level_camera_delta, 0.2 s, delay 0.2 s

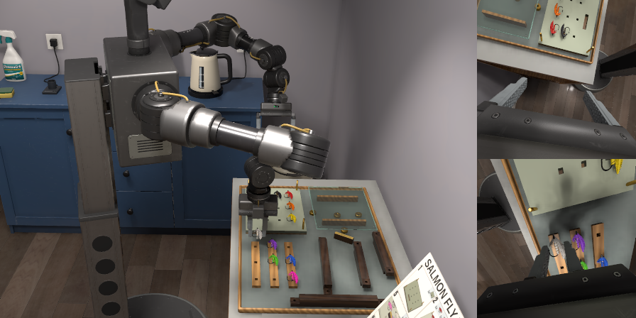R 69 967 1309, 0 100 0, 100 0 -2, 29. L 147 877 1767, 0 90 -44, -100 0 0, 110. Base. Camera 1850, 1 48 88, 100 -1 0

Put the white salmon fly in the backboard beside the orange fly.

R530499573500500500496 L500500500 B500500500
